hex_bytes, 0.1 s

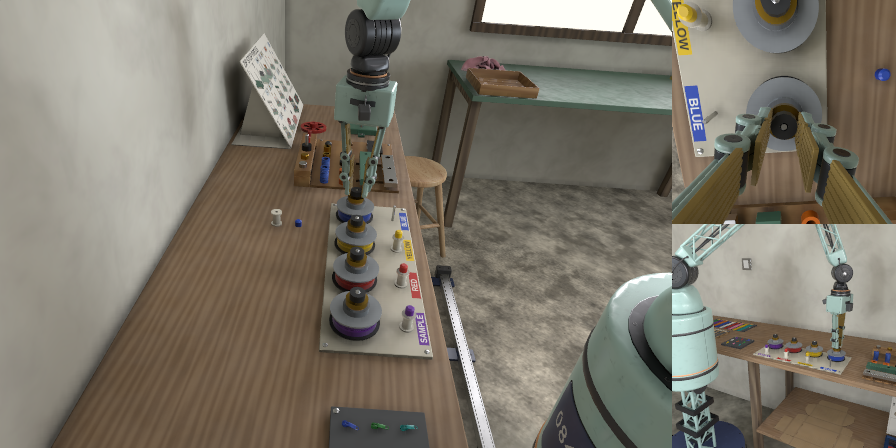R 82 508 954, 0 100 0, -97 0 23, 27. Base. Camera 610, 3 55 84, 100 -6 0

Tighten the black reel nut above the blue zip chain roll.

800800800800800800E4E800800800
